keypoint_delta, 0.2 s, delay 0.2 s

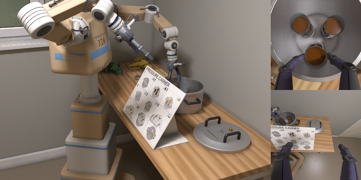R 35 335 1118, 65 74 17, 34 -8 -94, 126, tips 0 -74 146, 0 74 147. L 250 674 1638, 13 99 -11, -64 0 -77, 56, tips 0 37 146, 0 -36 147. Base. Camera 801, 1 40 91, 100 -1 0

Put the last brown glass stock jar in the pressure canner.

R500500500500500500500500500 L499505500512500511492500488t500476494i500533490 B500500500
